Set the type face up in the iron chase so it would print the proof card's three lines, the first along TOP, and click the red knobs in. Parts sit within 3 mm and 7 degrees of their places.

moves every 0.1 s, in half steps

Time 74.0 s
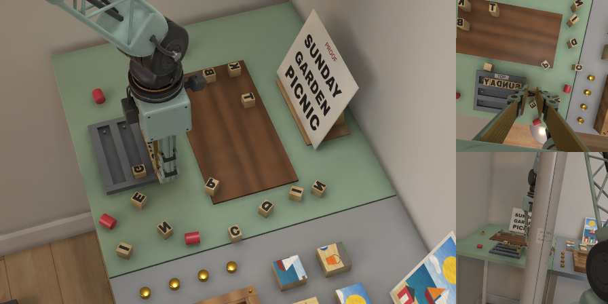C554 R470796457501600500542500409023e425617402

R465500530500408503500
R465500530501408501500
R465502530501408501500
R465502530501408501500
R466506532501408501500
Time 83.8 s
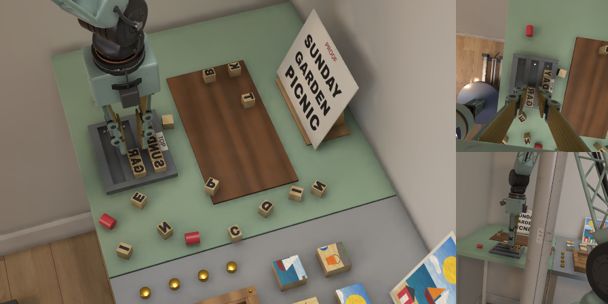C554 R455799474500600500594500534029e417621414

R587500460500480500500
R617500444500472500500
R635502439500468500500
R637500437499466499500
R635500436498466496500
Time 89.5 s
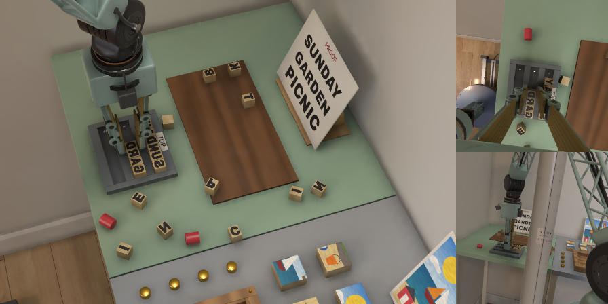C554 R452807480500600500595501532029e418625421

R500450497500502500505
R504456477500516500500
R512486454500536500500
R521500417500564500500
R526500389500584500500
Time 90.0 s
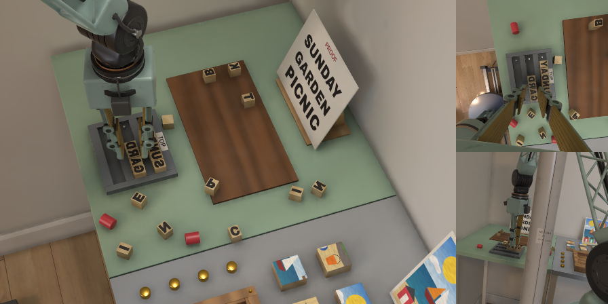C554 R455800467500600501600500498034e417619412

R528502391499582501500
R522506412497568500500
R515510441496548499500
R508510461496530499500
R503506484496514499500
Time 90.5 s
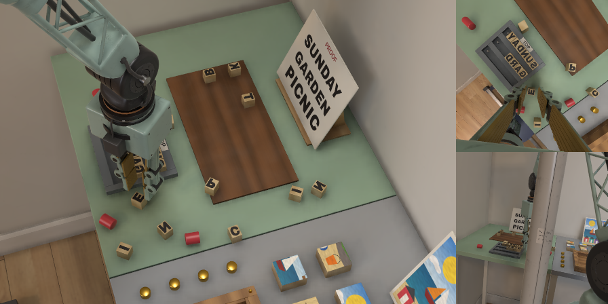C554 R459801449500600501587501451034e421616401

hold
R500500500
hold
R500502500
R500518500
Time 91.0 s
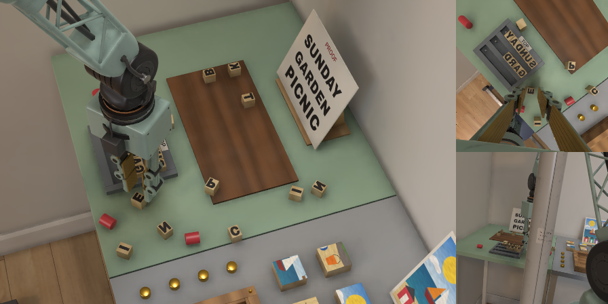C554 R459802449500600500587500451034e421616402

R500536500500498500500
R500538500
R500522500500500500478
R500510500
hold
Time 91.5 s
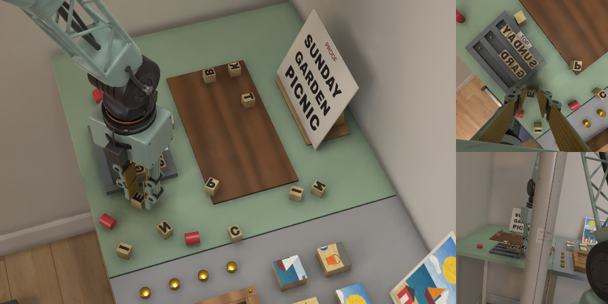C554 R459809449500600500588500452027e425619406

hold
hold
hold
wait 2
R500472500
R499448504500498500500
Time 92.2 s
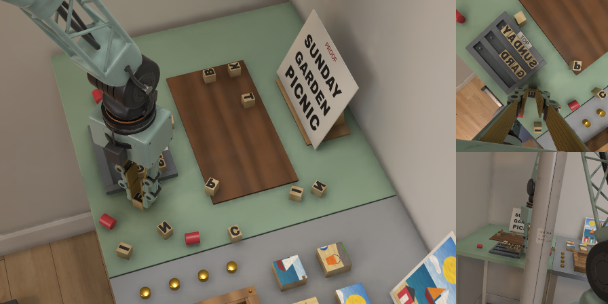C554 R460807449500600500588500452023e424618405

R494440516500488500500
R489458539500474500500
R478474579499448501500
R470490618499424501500
R466504634499414501500
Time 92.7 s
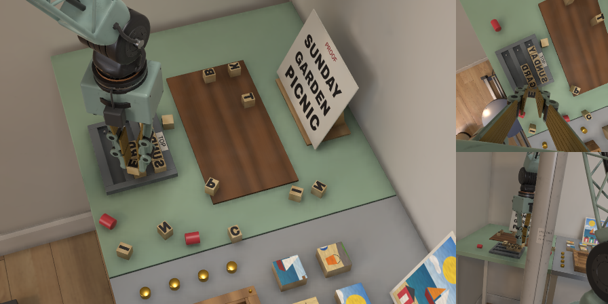C554 R455796465500600499599499486023e416617407

R467514624501420501500
R475518591506442503500
R485520556507464501500
R493512523507482501500
hold
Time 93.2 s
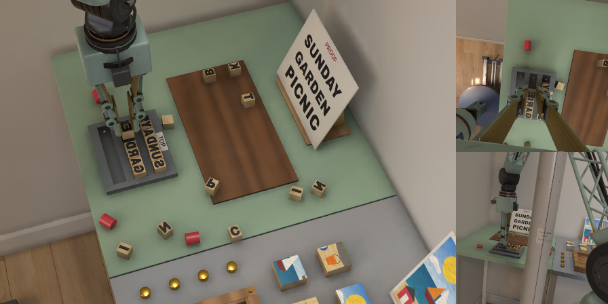C554 R450800485501600499595500532023e414624421

R501500499
hold
R500504500
R500516500
R501528499
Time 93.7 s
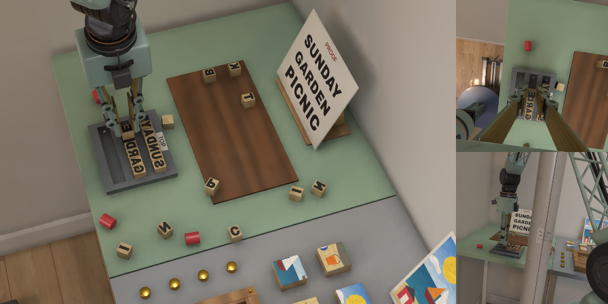C554 R450801485500600500595500532023e415624421

R503530497
R501524496
R500516497
R500510500500500500510
R500504500500500500506
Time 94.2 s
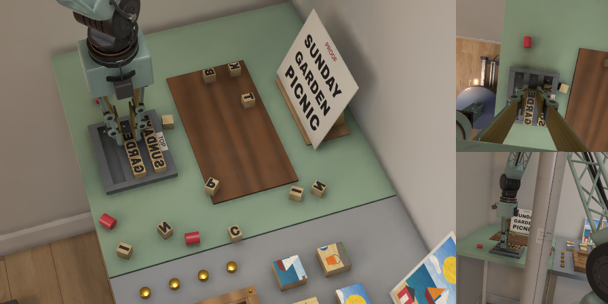C554 R450807485500600500595500532023e417627424

R500502500
hold
hold
hold
R500474500
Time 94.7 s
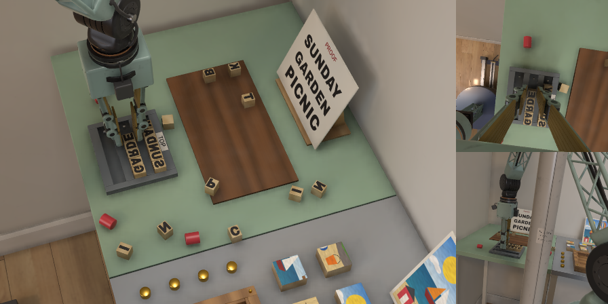C554 R450807485500600500595500532029e417627424

R504450498500502500505
R522454493500508500500
R549484487500514500500
R589500475499524501500
R621500463500536500500
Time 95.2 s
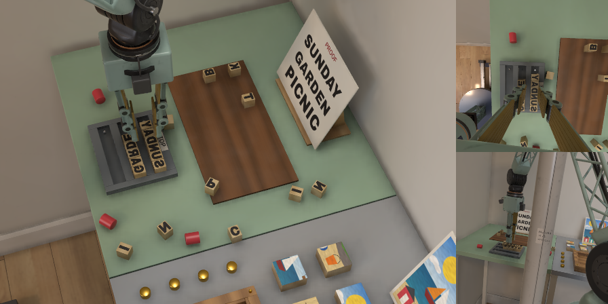C554 R463799481500600500598500519034e420624418

R641502460500540500500
R639502458499540499500
R642500458500540497500
R642500458498540496500
R642500458498538496500
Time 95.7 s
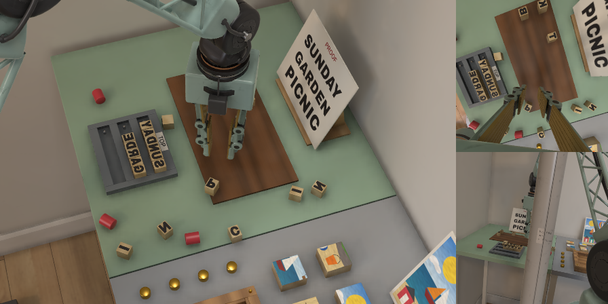C554 R501799470498600500598502482034e441630412

R641502460498536496500
R641502460500536494500
R639502461500536494500
R634504461500534494500
R621508463498530496500
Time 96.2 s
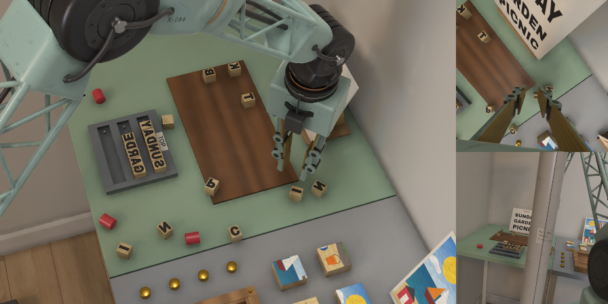C554 R537800460498600501588502452034e462640406

R591510474500522494500
R556512486498512493500
R524506494498506493500
hold
R500498500
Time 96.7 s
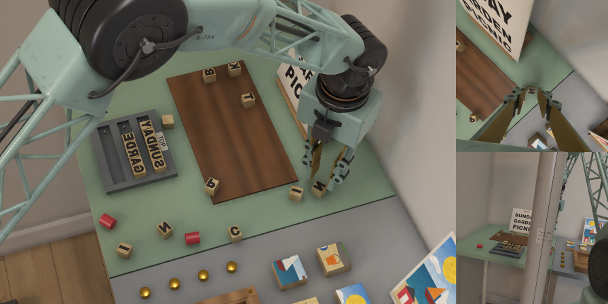C554 R547801457499600500583500444034e469646404

hold
R499504501
R499520501
R500536503
R501538501
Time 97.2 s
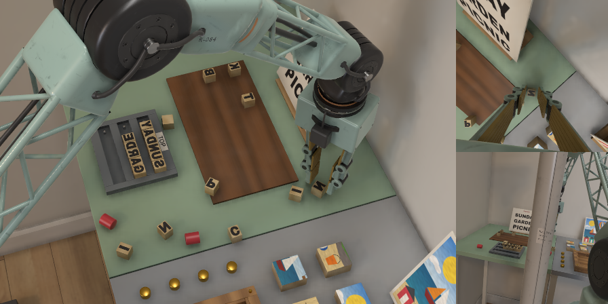C554 R547806457500600500583500444034e470647405

R499524501500500500478
R499510499
hold
hold
hold
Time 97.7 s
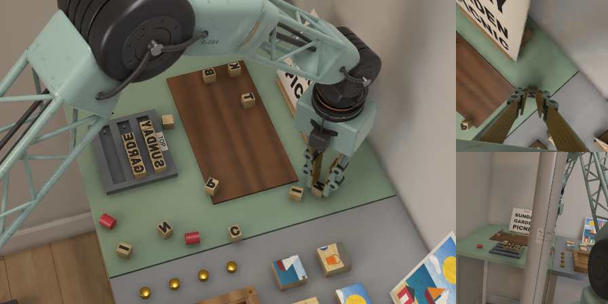C554 R547808457500600500583500444023e471649406

hold
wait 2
R500474500
R497448503
R478436507500494500500
R453452517500488500500
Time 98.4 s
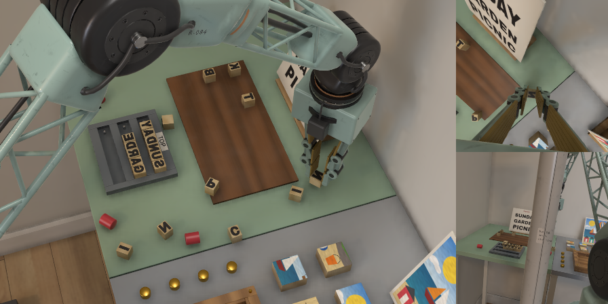C554 R544799458501600500585500447023e467644404

R411472530499480501500
R379490542499472501500
R360500549499466501500
R357498549499464501500
R357498549499462504500
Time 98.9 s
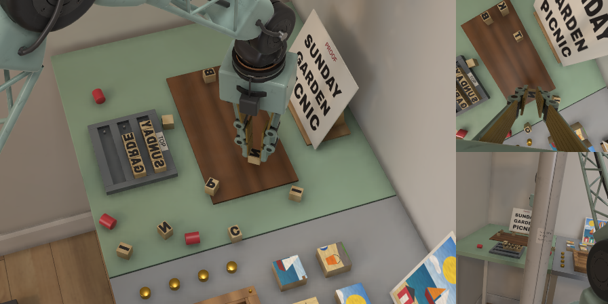C554 R511796469503600500596497472023e448633409

R355500548500462506500
R354500549500462506500
R354500549500462506500
R356500551500460506500
R357502549499460507500
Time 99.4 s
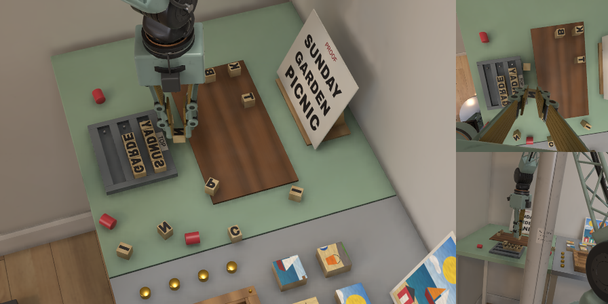C554 R473796482503600500600497508023e427625416

R364504547500462506500
R378510544500464506500
R410516532500472506500
R444520520502484507500
R476514508502494507500
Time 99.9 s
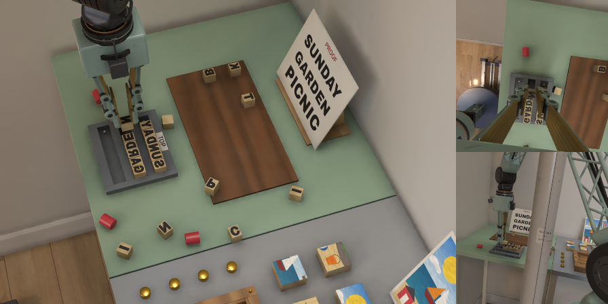C554 R448799490501600499595499532023e413624423

R495506503502498504500
hold
hold
hold
hold
R500516500
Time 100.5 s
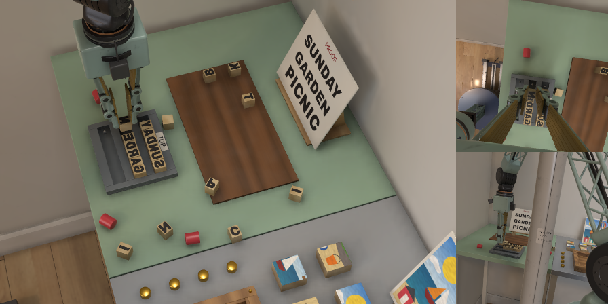C554 R448800490500600500595500532023e413625423

R500530497
R500532497
R500522497
R501516499
R501512499500500500510
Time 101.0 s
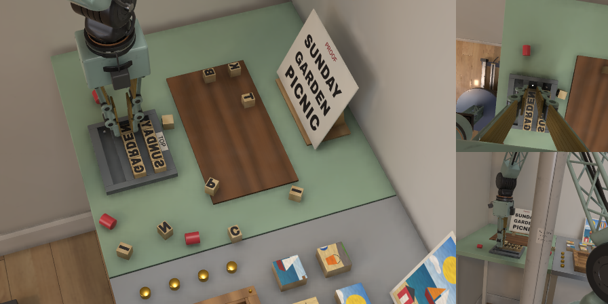C554 R448806490500600500595500532023e415628426

R501504499500500500506
hold
hold
hold
hold
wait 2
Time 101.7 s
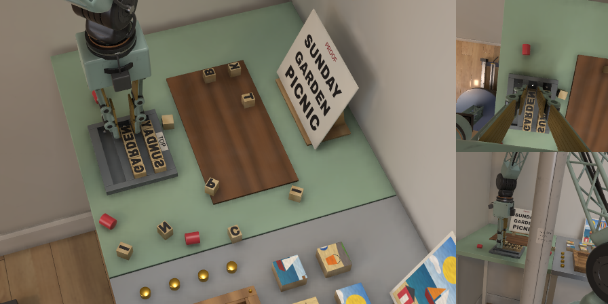C554 R448807489500600500595500532029e416628427

R500474500
R501450499500502500505
R509456492500516500500
R523484483500534500500
R542500468499560501500
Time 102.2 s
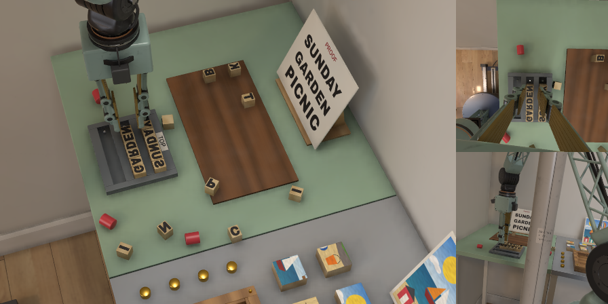C554 R451800487500600500599500515034e415624421

R558500456500584500500
R568502451500596500500
R568500448500596500500
R568500448499596499500
R565500448499596499500
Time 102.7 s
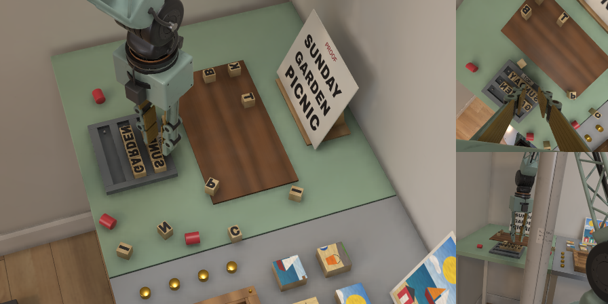C554 R469800474499600501575501434034e425623414

R567500450497596497500
R567500450497596497500
R567500450499596499500
R567500450499596499500
R562500451499592499500
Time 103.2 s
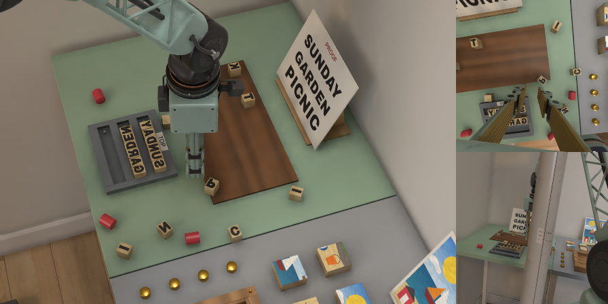C554 R487799461499600501495501400034e434624407

R557502457497584497500
R542502468497562497500
R527502481497538497500
R511502491497518497500
hold
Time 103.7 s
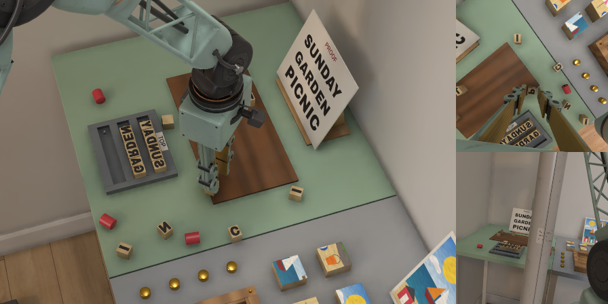C554 R495800454499600500455500411034e440625403

hold
hold
R501518501
R501536501
R500538500
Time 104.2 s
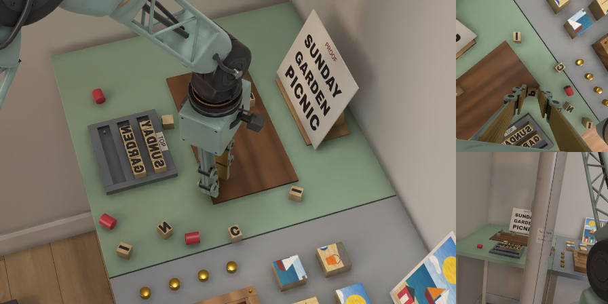C554 R495805455500600499456499410034e441627405

R497524500501500499478
R500510500
hold
hold
hold
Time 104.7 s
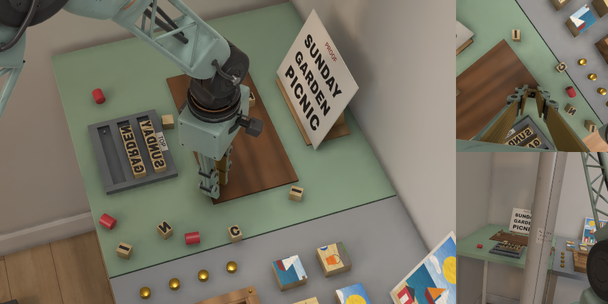C554 R495807455501600500456500410023e443628406

hold
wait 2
R500474500
R499450501500496500500
R487448502499484501500
R476470506499468501500
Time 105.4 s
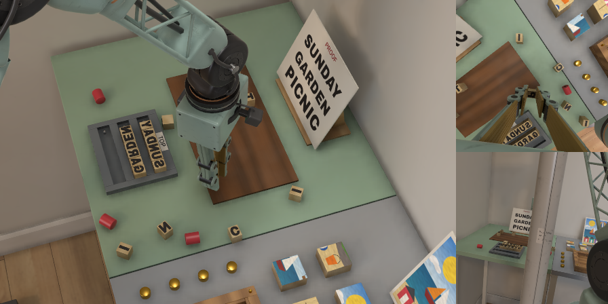C554 R494799455501600500460501408023e438624403

R456484507499442501500
R441488509500420500500
R431492511500410500500
R431498511499408501500
R433500512499408504500
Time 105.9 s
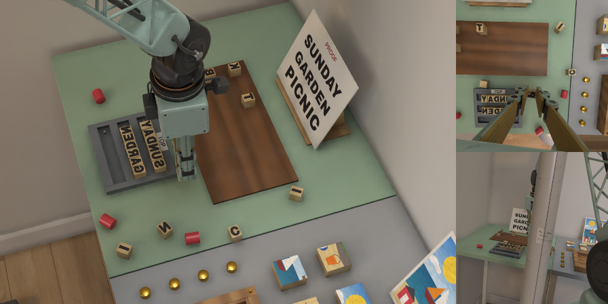C554 R479796457502600500529499404023e428619403

R434500511499408504500
R434500511500408503500
R434500511500408503500
R434500511500408503500
R434500511499408504500
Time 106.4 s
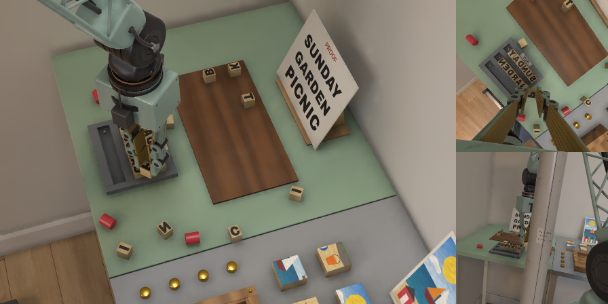C554 R462796460502600500591499459023e419616404

R435504509499410504500
R440514510500414503500
R449518508500428503500
R465516506500450503500
R480508504500472503500
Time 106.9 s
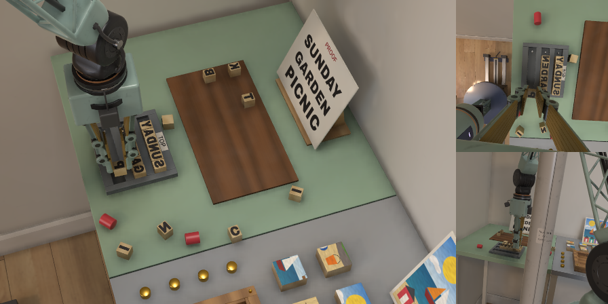C554 R447799462501600499596499528023e413616408

R493504502
R499502499501498501500
hold
R500500500
R500506500
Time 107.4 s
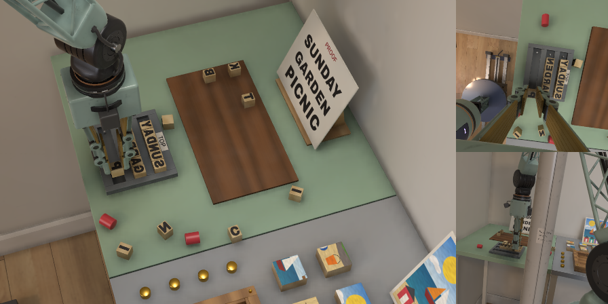C554 R446800463500600500595500532023e413616408

R500522500
R500530500
R501528499
R501518499
R501514499
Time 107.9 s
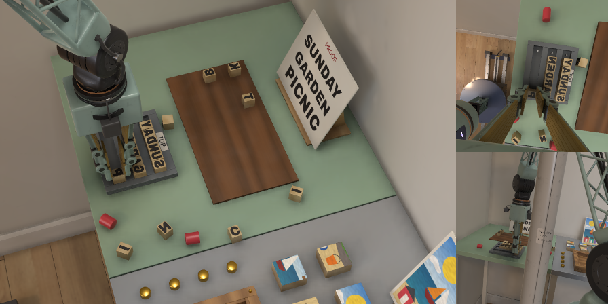C554 R446806462500600500595500532023e415619412

R500508497500500500510
R501502499500500500506
R501500499
hold
hold
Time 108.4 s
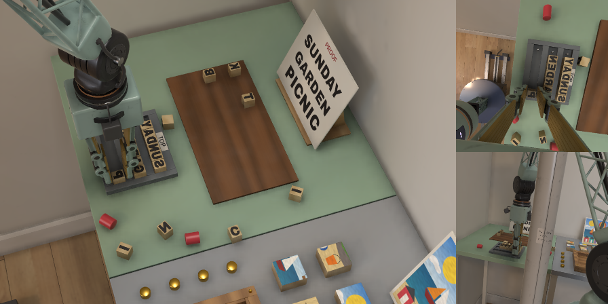C554 R447807462500600500595500532029e416620413

hold
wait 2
R500474500
R500450497500502500505
R503456476500512500500
R510484450500524500500
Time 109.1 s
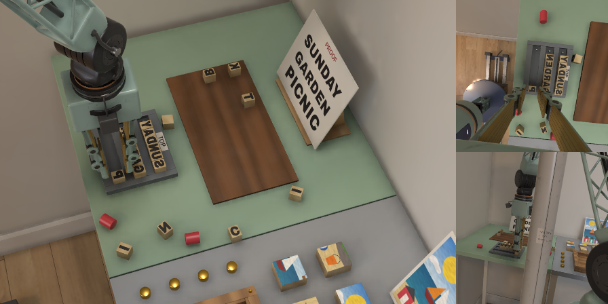C554 R447800459500600500596500527034e413615407

R517498406499544501500
R523498373500562500500
R526502360500570500500
R522506370497568500500
R516510401494552500500
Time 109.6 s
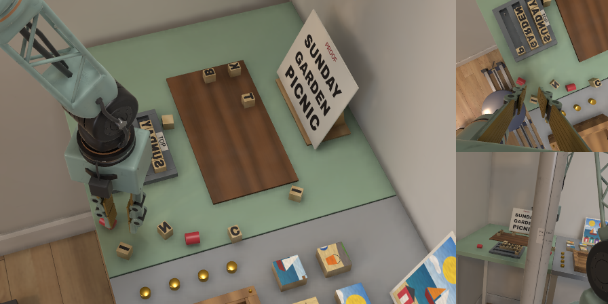C554 R453800427499600502596501472034e417610389

R508510440493532499500
R503508473493514499500
hold
hold
hold
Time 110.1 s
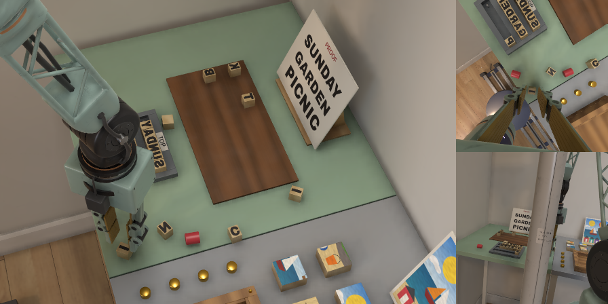C554 R454801422500600500593500463034e419610387

R500518500
R500536500
R501538501
R500524500500500500478
R500510500
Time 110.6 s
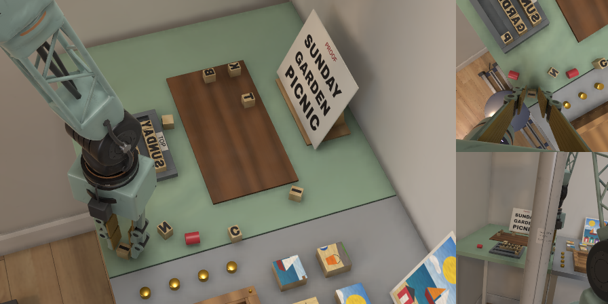C554 R454808422500600499593500463032e424613393

hold
hold
hold
hold
hold
hold
